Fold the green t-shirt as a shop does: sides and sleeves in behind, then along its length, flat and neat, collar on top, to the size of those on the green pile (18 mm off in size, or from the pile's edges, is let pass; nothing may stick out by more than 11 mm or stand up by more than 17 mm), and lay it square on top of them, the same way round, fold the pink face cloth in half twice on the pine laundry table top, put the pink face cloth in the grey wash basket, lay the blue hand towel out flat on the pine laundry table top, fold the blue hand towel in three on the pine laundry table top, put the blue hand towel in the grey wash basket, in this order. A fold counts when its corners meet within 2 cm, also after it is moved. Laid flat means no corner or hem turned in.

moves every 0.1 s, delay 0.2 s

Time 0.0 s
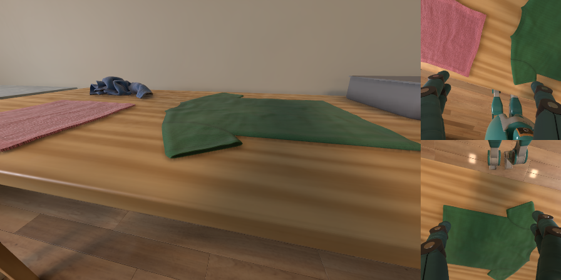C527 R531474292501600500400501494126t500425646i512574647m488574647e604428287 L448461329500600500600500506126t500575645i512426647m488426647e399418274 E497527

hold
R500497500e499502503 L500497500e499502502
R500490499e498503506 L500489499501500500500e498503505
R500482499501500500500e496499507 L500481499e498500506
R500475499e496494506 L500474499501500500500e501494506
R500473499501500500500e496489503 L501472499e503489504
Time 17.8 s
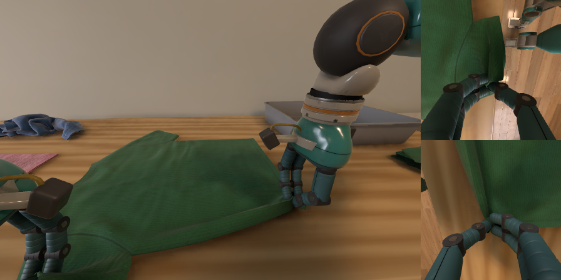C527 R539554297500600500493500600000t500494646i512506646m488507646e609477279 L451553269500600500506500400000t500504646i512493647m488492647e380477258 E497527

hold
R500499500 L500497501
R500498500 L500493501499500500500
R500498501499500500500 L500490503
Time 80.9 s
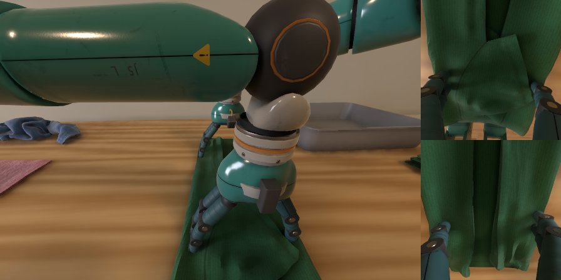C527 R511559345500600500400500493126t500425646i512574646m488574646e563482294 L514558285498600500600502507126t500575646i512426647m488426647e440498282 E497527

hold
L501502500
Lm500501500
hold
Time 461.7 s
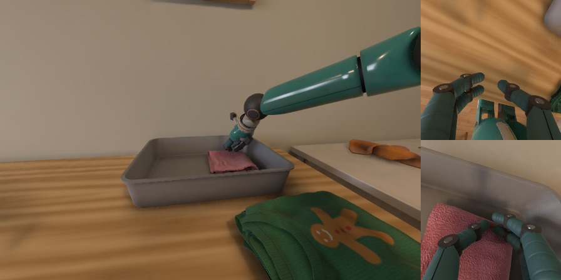C517 R522556390484576564589483542004t500489645i512510647m488510647e576486298 L430526274514599502587487548021t500520645i512482647m488482647e373440224 E491517

R501500500
R502501500
R504501501
R504501501
R504501501
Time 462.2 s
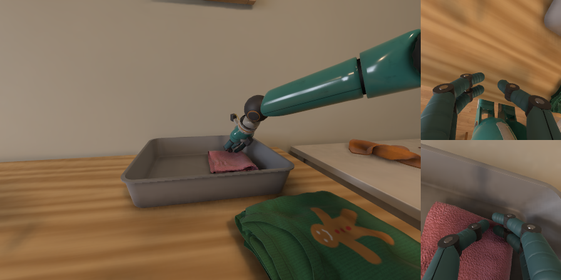C517 R523556390484575564589483542004t500489645i512510647m488510647e576487298 L430526274514599502587487548021t500520645i512482647m488482647e373440224 E491517

R504500500
R505500500
R505500501
R504501501
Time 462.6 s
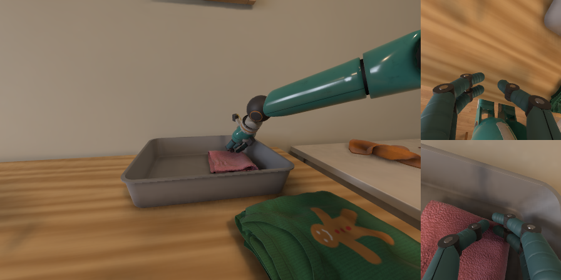C517 R525556390484575564589483542004t500489645i512510647m488510647e578487297 L430526274514599502587487548021t500520645i512482647m488482647e373440224 E491517

R503500500
R502500500
hold
hold
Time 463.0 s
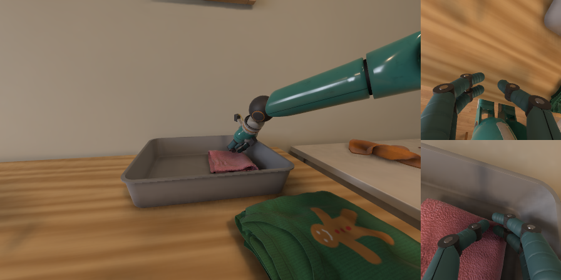C517 R526556391484575564589483542004t500489645i512510647m488510647e578487297 L430526274514599502587487548021t500520645i512482647m488482647e373440224 E491517

hold
R499501500
R498502500
R498503500
R499504500e497499500
R500504500
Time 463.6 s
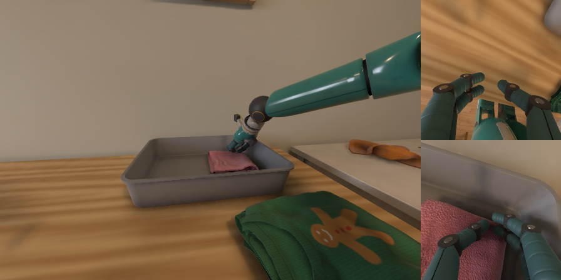C517 R526557391484576564589483542004t500489645i512510647m488510647e578487297 L430526274514599502587487548021t500520645i512482647m488482647e373440224 E491517

R501502500
R503503500
R504501501
R505500501m500500499
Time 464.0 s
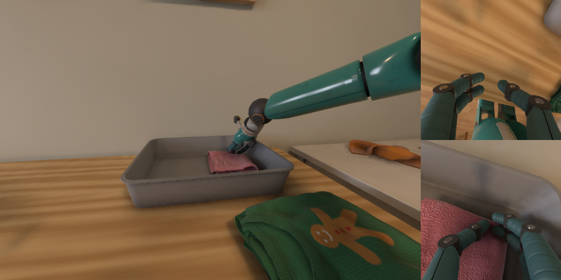C517 R526559391484575564589483542004t500489645i512510647m488510647e577487297 L430526274514599502587487548021t500520645i512482647m488482647e374440224 E491517

R506500501
R505500500
R504500500
Rm500501501
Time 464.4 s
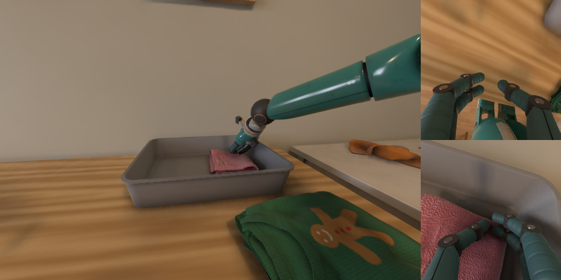C517 R528559391484576564589483542003t500489645i512510647m488509646e579487297 L430526274514599502587487548021t500520645i512482647m488482647e373440224 E491517

hold
hold
R500497500m500501501
R500494500
R499491500
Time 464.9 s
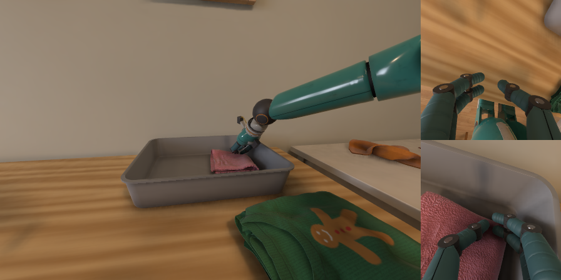C517 R529558391484576564589483542004t500489645i512510647m488510646e579487297 L430526274514599502587487548021t500520645i512482647m488482647e374440224 E491517

R498490500
R497489501
R496490500
R496492500
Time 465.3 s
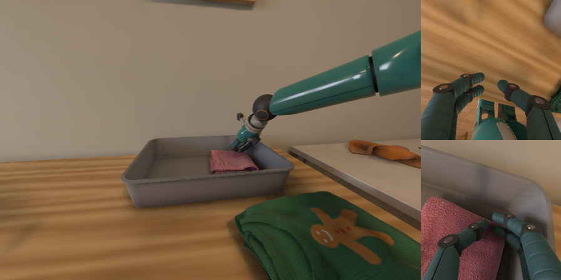C517 R528555391484575564589483542004t500489645i512510647m488510647e580485297 L430526274514599502587487548021t500520645i512482647m488482647e373440224 E491517

R496494501
R498496501
hold
R500500500
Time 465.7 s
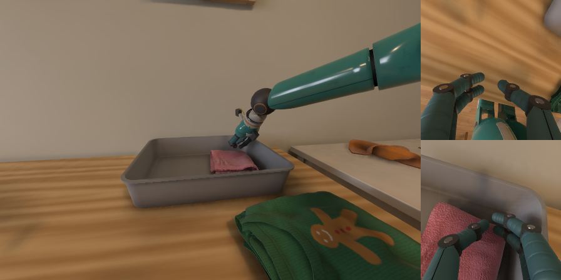C517 R527551391484575564589483542004t500489645i512510647m488510647e579483298 L430526274514599502587487548021t500520645i512482647m488482647e373440224 E491517

hold
R499501500
R495501499 B501499498
R488500498500499500500 B502497494
R481500498500498500500 B502495490
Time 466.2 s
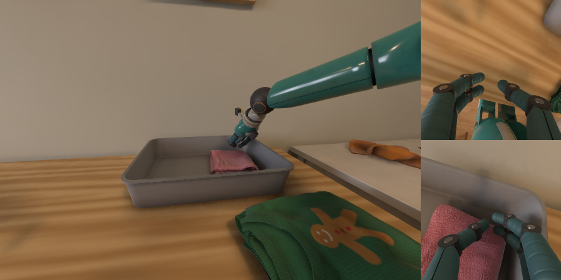C517 R525551391484575564589483542004t500489645i512510647m488510647e579484298 L430526274514599502587487548021t500520645i512482647m488482647e373440224 E491517

R476501498500497500500e485499503 B503493486
R471500496500496500500e481499503 B504491483
R467499495500496500500e479500502 B505490481
R464500495500496500500e477502502 B506489480
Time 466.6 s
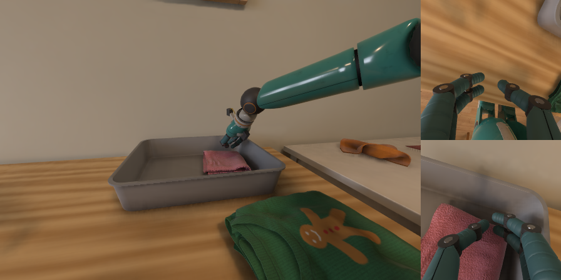C517 R515551390482576563587483546004t500489645i512510647m488510647e573484299 L430526274514599502587487548021t500520645i512482647m488482647e374440224 E491517

R463502494500496500500e477503502 B506489480
R464500493500496500500e477503501 B505490480
R466498493500496500500e478501500 B505490481
R471499493500497500500e480501499 B504491483
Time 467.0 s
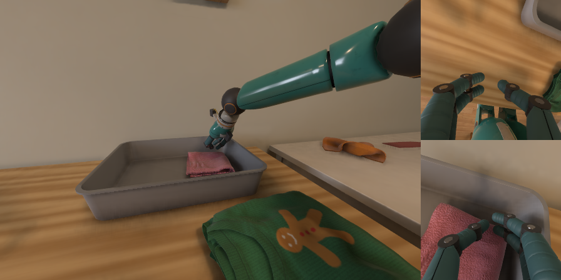C517 R498551386477576561584483552004t500489645i512510647m488510647e561485299 L430526274514599502587487548021t500520645i512482647m488482647e373440223 E491517

R477502494500498500500 B503493486
R482499496500498500500 B503495489
R488499497 B502497493
R494499499
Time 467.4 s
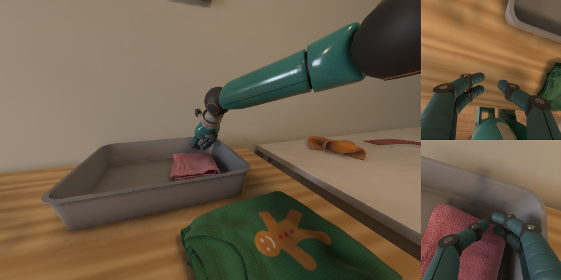C517 R489551384475576561582483555004t500489645i512510647m488510647e555485299 L430526274513599502587487548021t500520645i512482647m488482647e373440224 E491517

R498500499
hold
hold
hold
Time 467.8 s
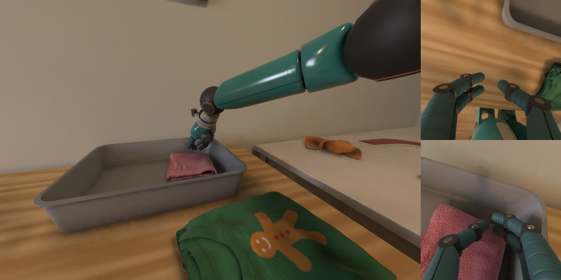C517 R487551384475576560582483555004t500489645i512510647m488510647e554485299 L430526274514599502587487548021t500520645i512482647m488482647e374440224 E491517

R500500500 L500500502501498499500t500504500i500496500m500496500
L499499504502496499500t500506500i500494500m500494500
L499499506503495498500t500505500
L499499509504493497500
L500499512506490496500
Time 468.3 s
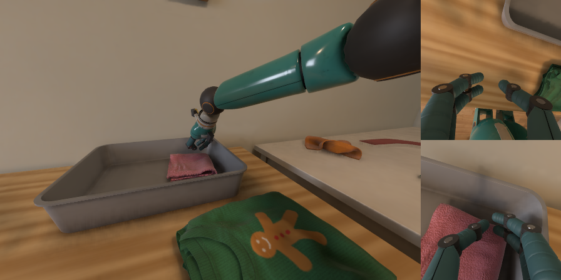C517 R487551384475576560582483555004t500489645i512510647m488510647e554485299 L430526276515599505584484552030t500524646i512477647m488477647e373441223 E491517

L501499515507488495500
L501499518507488495500
L502500521507487495500
L503500524507486495500
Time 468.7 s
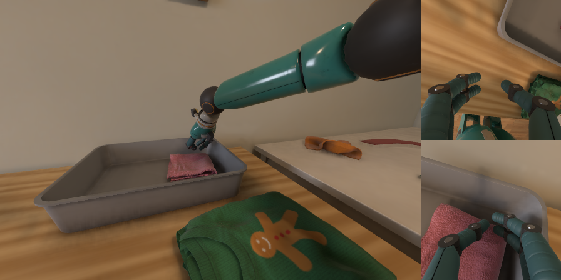C517 R487551384475576560582483555004t500489645i512510647m488510647e554485299 L430526282520597516575475561032t500525645i512476647m488476647e372442221 E491517

L504500525508486495500
L505500526508486494500
L505500527508487494500e504498512
L505500529508487495500
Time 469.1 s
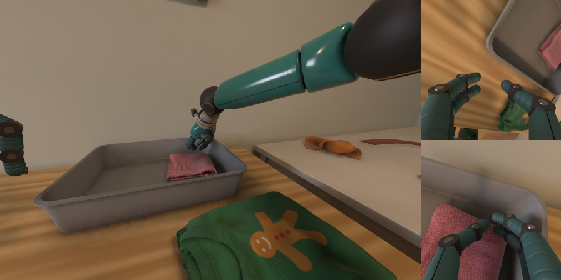C517 R487551384475576560582483555004t500489645i512510647m488510647e554485299 L432525292522592531558462572032t500525645i512476647m488476647e372443224 E491517

L506500530508486495500
L507501531508486495500
L506500532508487495500
L507502533507491496500
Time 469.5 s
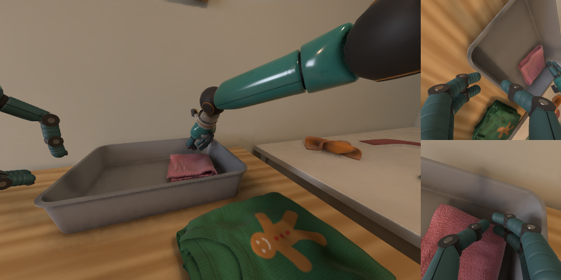C517 R487552384475576560582483555004t500489645i512510647m488510647e553486299 L435526308521585548537448577032t500525645i512476647m488476647e375443232 E491517

L508503535506496497500e512504525
L509505538505499498500
L511507541505500498500
L512511544505500498500
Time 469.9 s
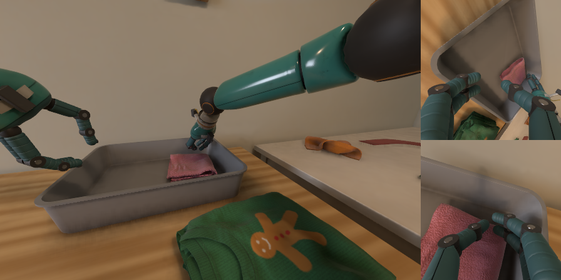C517 R487551384475576560582483555004t500489645i512510647m488510647e554486299 L438526321521580556528440575032t500525645i512476647m488476647e380446243 E491517

L513512545505500498500e520515532
L514513545505500498500e522515531
L514512542504499499500
L512510538504499499500
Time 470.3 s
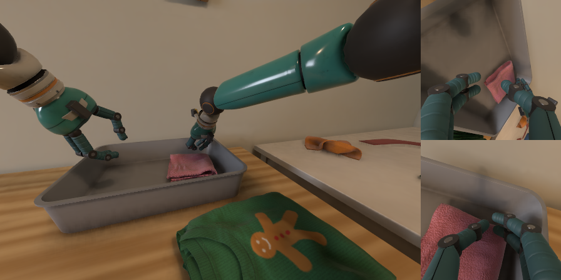C517 R487551384475576560582483555004t500489645i512510647m488510647e554486299 L443531341523575562526434570032t500525645i512476647m488476647e389452257 E491517

L510509531504500499500
L507507523
L505504517502500500500
L503503509
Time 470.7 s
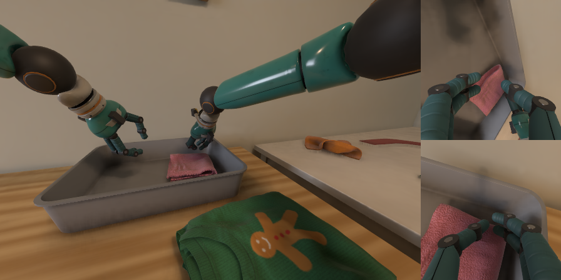C517 R487551384475576560582483555004t500489645i512510647m488510647e554485299 L448536356524572565525430567032t500525645i512476647m488476647e397458265 E491517

L501501503
hold
hold
L503505505e507501505
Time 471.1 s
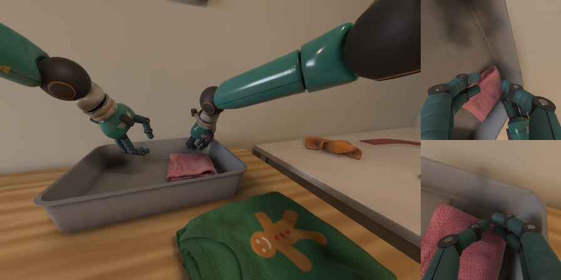C517 R487551384475576560582483555004t500489645i512510647m488510647e554485299 L449536360524571566525429566032t500525645i512476647m488476647e398460267 E491517

L507512510
L511516515
L512519517
L513519517
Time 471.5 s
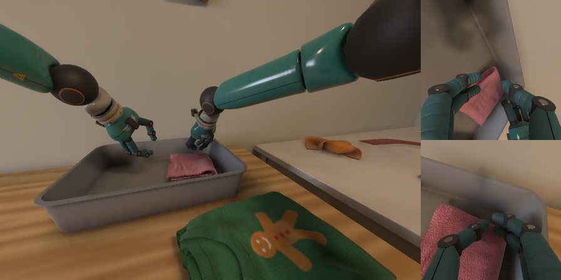C517 R487551384475576560582483555004t500489645i512510647m488510647e554485299 L453542365524571566525429566032t500525645i512476647m488476647e403462270 E491517

L513519517
L511517515
L509514512e519511508
L505507507e512504505
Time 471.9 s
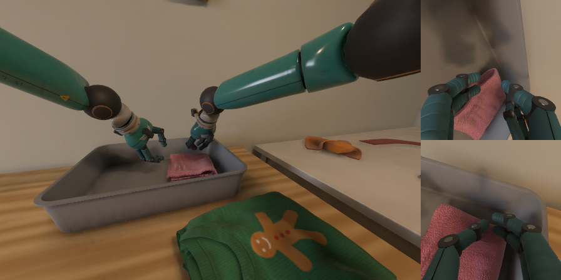C517 R487551384475576560582483555004t500489645i512510647m488510647e554485299 L458549371524571566525430567032t500525645i512476647m488476647e412470276 E491517

hold
hold
hold
L499501503
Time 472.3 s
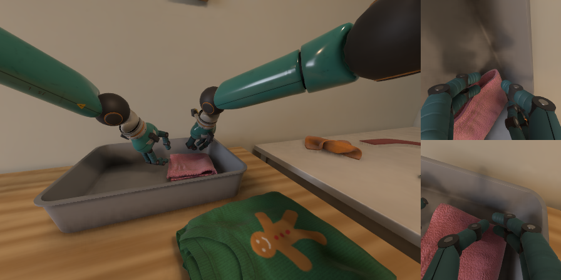C517 R487551384475576560582483555004t500489645i512510647m488510647e554485299 L459551373524571566525429566032t500525645i512476647m488476647e415471277 E491517

L498503506
L498506508
L497507510
L498507510
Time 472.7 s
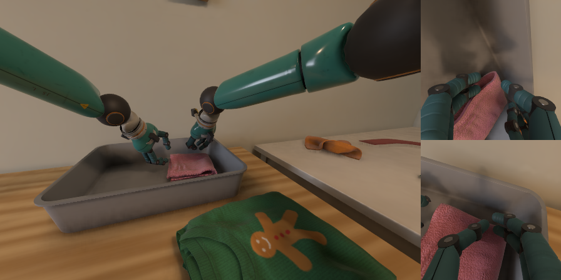C517 R487551384475576560582483555004t500489645i512510647m488510647e554485299 L458553375524571566525430567032t500525645i512476647m488476647e417473278 E491517

L498507510
L501508510
L504508509
L507505507
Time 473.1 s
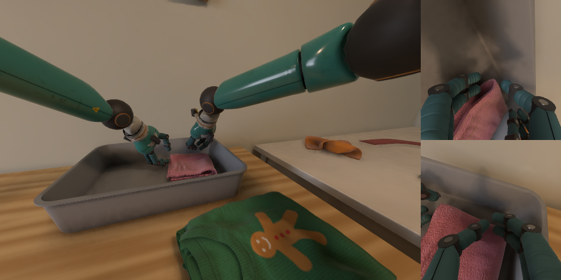C517 R487551384475576560582483555004t500489645i512510647m488510647e554485299 L458556379524571566525430567032t500525645i512476647m488476647e420480278 E491517

L509502505
L509500503
L507500502
hold
